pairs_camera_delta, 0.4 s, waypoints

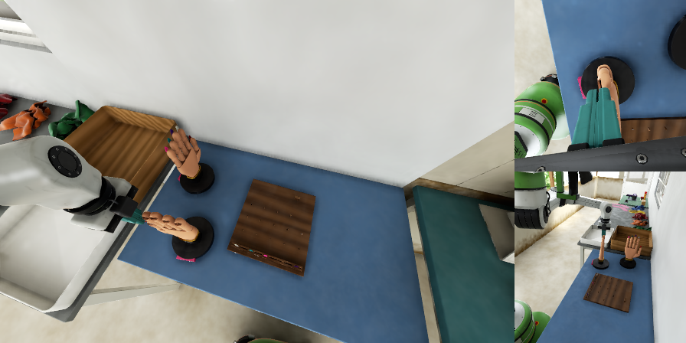R -291 114 418, 0 52 85, 16 -84 51, 1. Base. Head 10 59. Camera 1440, 0 -52 -86

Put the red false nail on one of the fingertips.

position x=+1 y=+3 z=+4 rotation rx=+0.0 ry=-0.1 rz=+0.1 grip=-1 | base forward=+0 left=+0 turn_left=+0.0 | head pan=-0.1 tilt=+0.0
